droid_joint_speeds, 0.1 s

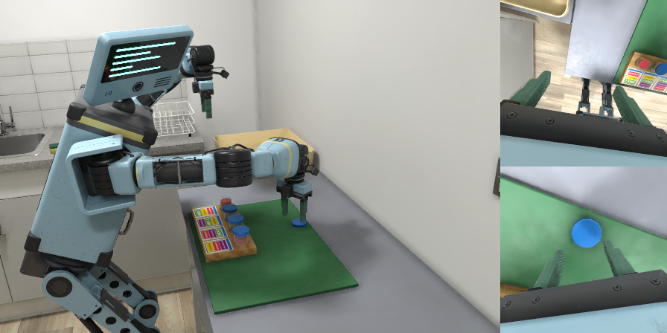R joints 121 26 -106 73 99 -79 13, 604 -178 52, -1 0 -100, 53 -84 -1, 62. L joints 145 47 -82 111 -60 109 -110, 398 216 327, 0 0 -100, 0 -100 0, 100. Torso joints 413. Base. Camera 170 -1415 717, 22 91 -35, 97 -25 -4

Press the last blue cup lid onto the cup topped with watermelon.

[-0.11, -0.13, 0.02, -0.33, -0.01, 0.02, -0.19, 0.43, 0.00, 0.00, 0.00, 0.00, 0.00, 0.00, 0.00, 0.09, 0.000, 0.000, 0.000, 0.00]
